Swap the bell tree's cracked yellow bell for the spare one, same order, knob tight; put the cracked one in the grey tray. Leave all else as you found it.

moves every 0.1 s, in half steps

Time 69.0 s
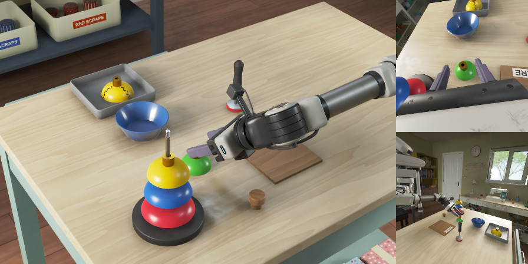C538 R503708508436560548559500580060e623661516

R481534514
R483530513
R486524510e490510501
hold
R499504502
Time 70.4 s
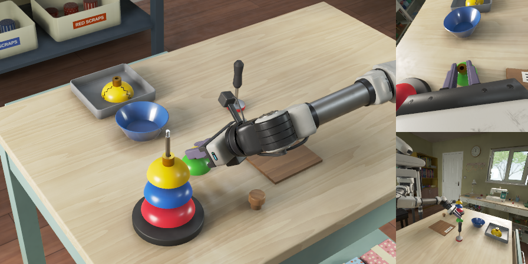C538 R500714510436560548560500580022e620664516

R500490500500500500490
R500478500
R500456500
R500438500e502458501
R500414500
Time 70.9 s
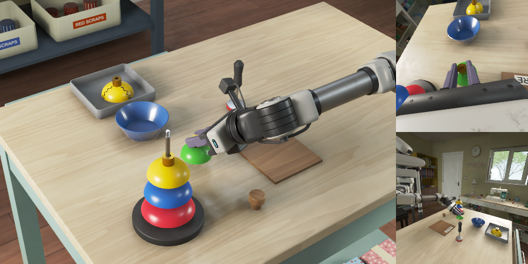C538 R500704510436560548560500580021e620659516

R500400500
R499392496e503432495
R498388492500498500500e504428493
R498390480500496500500e504432491
R499394467501492502500e505438488
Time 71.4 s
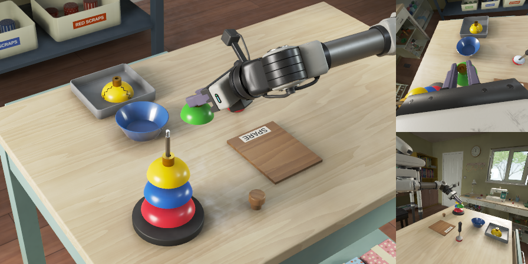C538 R500676507435561546558500582021e621642515

R497406445501488502500
R497418428500486500500
R498434411500482500500
R497450401500480500500
R497468393500478500500
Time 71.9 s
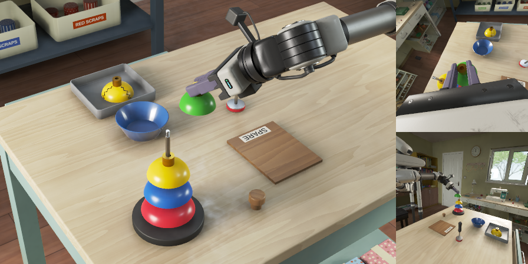C538 R500659486429560536545500589021e619631513

R497478393500478500500
R498486405500482500500
R499490421500484500500
R499494446500488500500
R499496465
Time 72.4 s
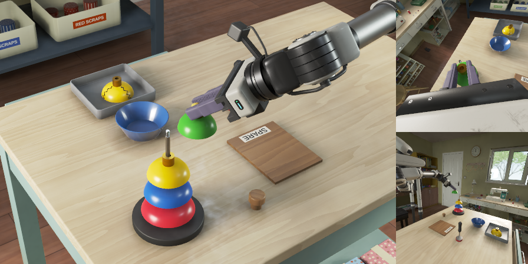C538 R500656466425560526532500595021e611627511

R499498482500498500500
R499498490
hold
hold
R500500500
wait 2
R492500502
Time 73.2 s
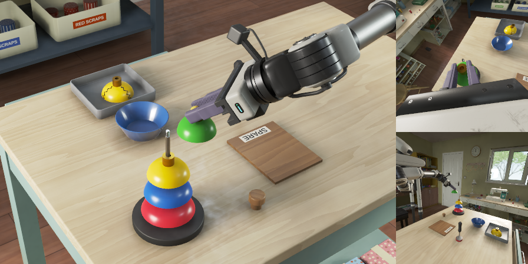C538 R499656464425560526532500595021e610627511

R483500505499500498500
R468500511499500496500
R459500516496500495500
R453500517496500493500e467492495
R454500515498500494500
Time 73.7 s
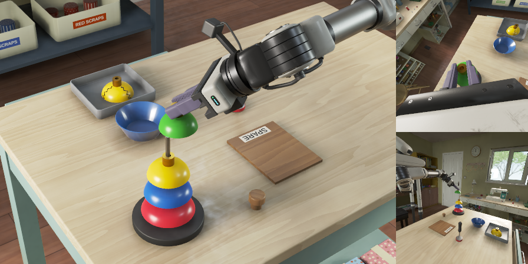C538 R490656468427564524532500595021e604626510

R466506512499500496500
R481512505499500498500
R495516504
R500514500
R502514499
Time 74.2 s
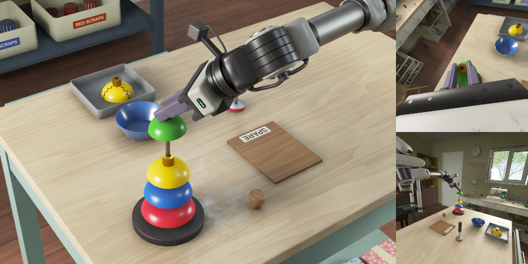C538 R486659469428565524532500595021e600627510

R500512500
hold
hold
hold
R499502498
R498506501
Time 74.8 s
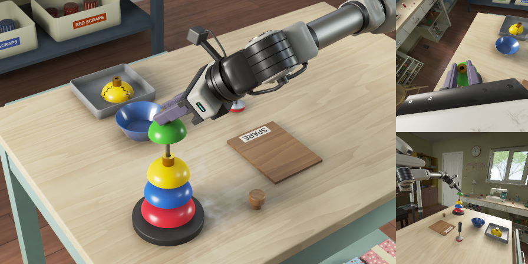C538 R486661469428565524532500595021e599627510

R498510501
R498512501
R498514501
R498512501
hold
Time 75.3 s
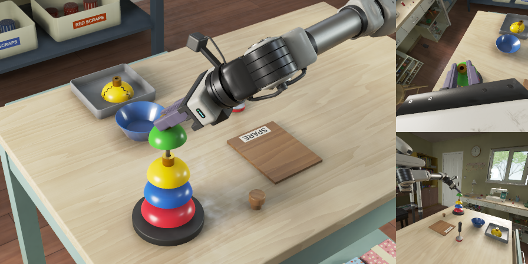C538 R486664469429566524532500595021e599628510

hold
hold
R500506500501500504500
R502514499502500508500
R504524499503498510500
R504530499503498510500
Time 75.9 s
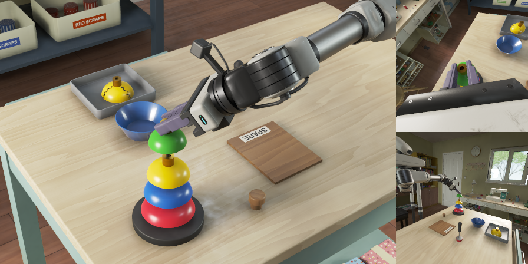C538 R487667468426562525532500595021e600631511

R504532499502500506500
R502530499
R500524500
R500518500
hold
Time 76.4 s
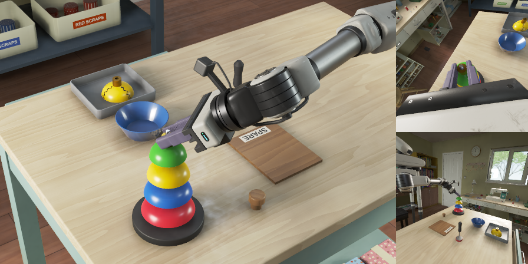C538 R487673469424560525532500595021e600636513

hold
hold
R500500500
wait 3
R500500500500500500517
hold
R500502500
hold
hold
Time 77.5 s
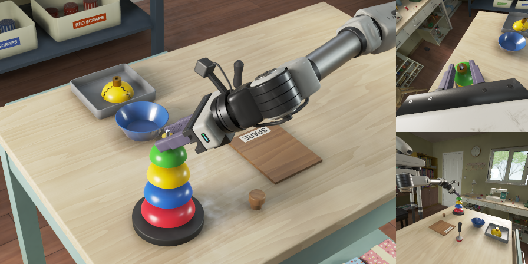C538 R487674468424560525532500595038e600636513

hold
hold
hold
R506494498499500498522
R515488496499498496500
R532476489500496494500
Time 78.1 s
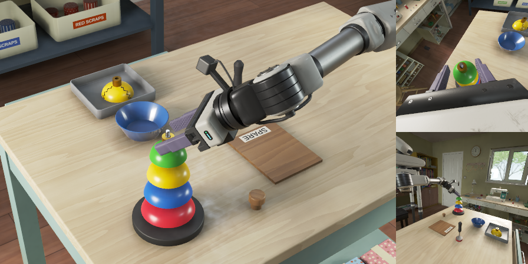C538 R489672468425562524531500595060e601635513

R548470486499494490500
R566474490499490482500
R575486502499488473500
R576504512498484469500
R570518520497482468500
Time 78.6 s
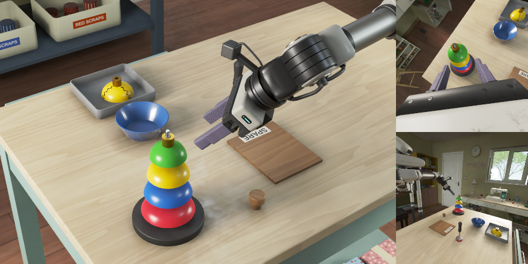C538 R506669468436575516520496598060e614629512

R563528526497482466500
R561532526499482465500
R559536525499482465500
R556540524497482466500
R552546523497484466500
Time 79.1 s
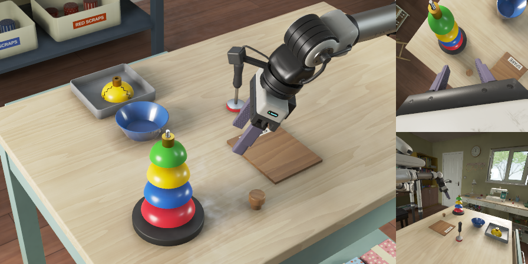C538 R521678474460591506502494600060e624632512

R549554519497484466500
R542564517499482465500
R537570513499482467500
R527574509498484469500
R520574505499486473500
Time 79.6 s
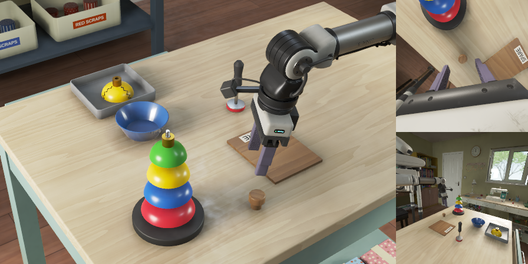C538 R531695478486599501486497599060e622635513

R511572503500488477500
R506564500499490482500
R504548499498494486500
R502532499499496490500
R502518499
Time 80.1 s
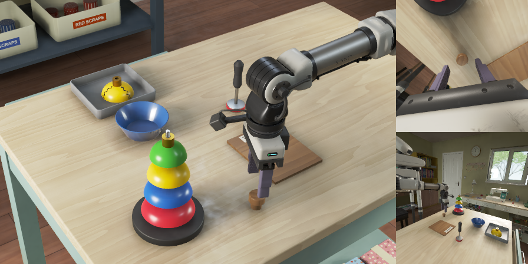C538 R532707478500600500479500598060e614639515

R500510500
hold
hold
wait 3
R500506500500500500486
R502514499
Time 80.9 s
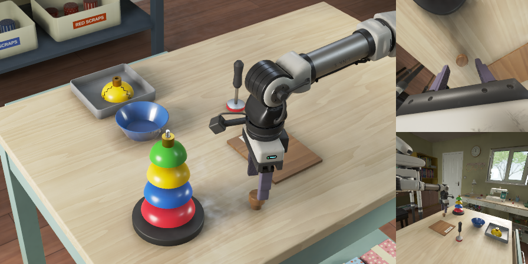C538 R532709478500600500479500598060e614640515

R502526499e497520503
R502534499
R502540499
R502538499
R500530500
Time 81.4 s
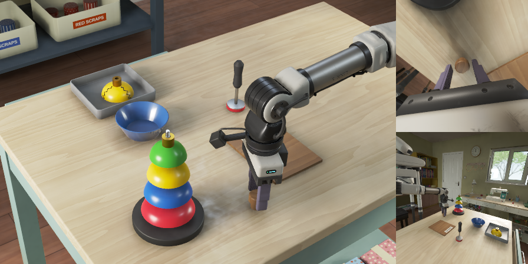C538 R532718478500600500480500598046e613644516

R500520500
R500510500
hold
hold
R500500500500500500480
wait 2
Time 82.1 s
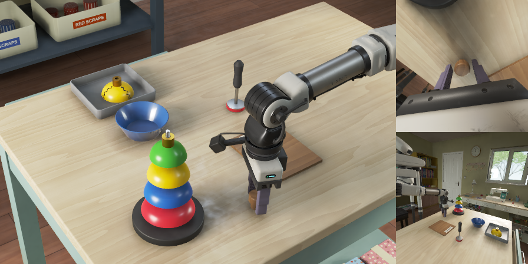C538 R532720478500600500479500598041e613646516

hold
hold
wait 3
R500490500500496500490
R500478500500492500500
R500458500500484500500
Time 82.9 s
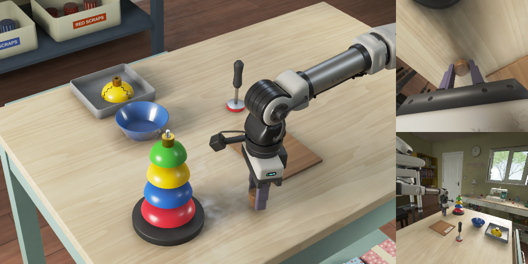C538 R532718478500600500477500597032e613645516

R501440502500478500500
R501416502500470500500
R501400502500466500500
R500390500500462500500
R498390501500460500500
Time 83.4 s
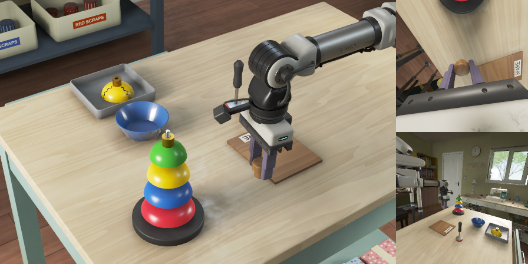C538 R533696478500600500452500588032e616635514

R496392499500460500500
R494398500500460500500
R484406496500460500500
R474418495499460498500
R462430492501460498500
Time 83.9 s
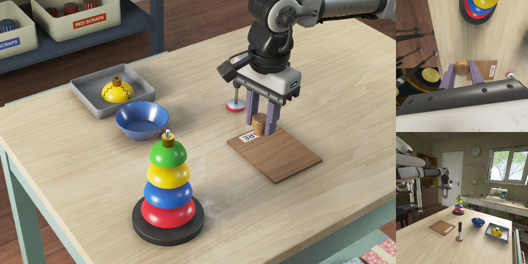C538 R530671478500600500424500566032e612627511

R456442492502460499500
R447452488501460502500
R438462486500460500500
R427472485500460500500
R420482483500460500500
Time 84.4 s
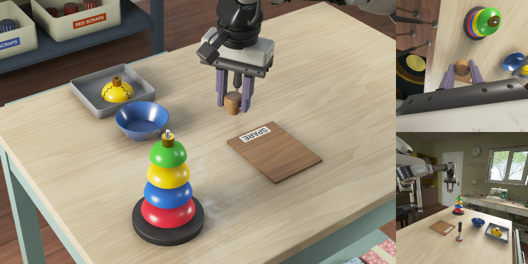C538 R516659474500600500406501535032e595624508

R414492481501462502500
R411498479501462502500
R416500482501464502500
R425500486500468500500
R445500488501478502500
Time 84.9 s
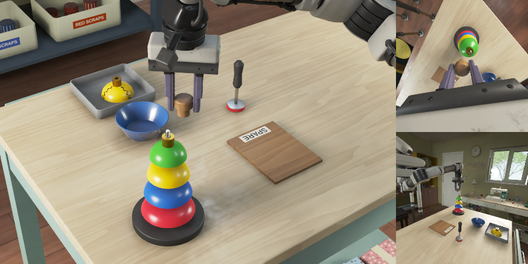C538 R495658469501600499400501503032e575626501

R464500491502486501500
R480500495501492502500
R489500497
R496500499500500500500
hold
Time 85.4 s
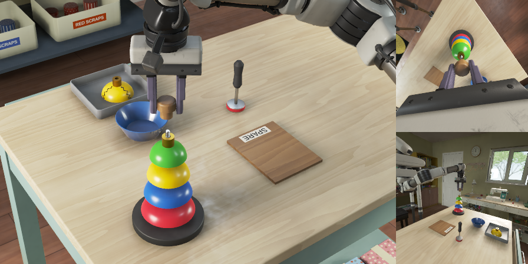C538 R489658468500600500400500496032e570626498

hold
R500500500
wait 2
R500508500
R502518499
R504528499
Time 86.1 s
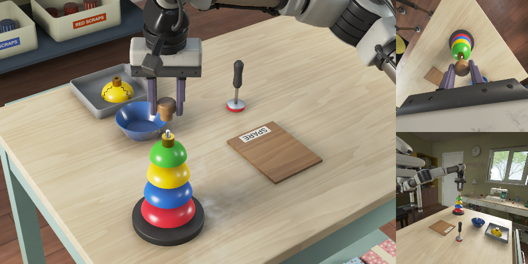C538 R489659468500600500400500496032e570627499

R504532499
R502528499
R500522500
R500516500
R500514500
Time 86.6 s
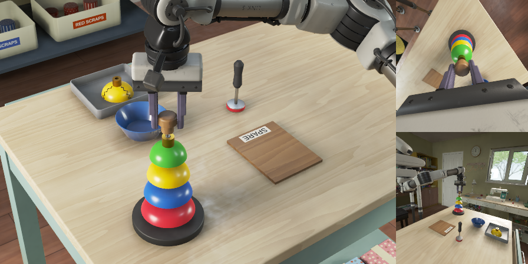C538 R490666467500600500400500496032e570630500

R500514500
R500512500
R500508500
hold
hold
